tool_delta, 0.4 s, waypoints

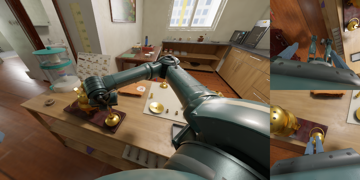R -138 348 334, -5 88 47, 99 0 12, 8. L -299 162 44, 0 100 0, 80 0 60, 110. Base. Head -37 36. Camera 518, 0 59 81, 100 0 0

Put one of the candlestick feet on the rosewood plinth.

R507501506500500500492 L500500500 B500500500 E501500
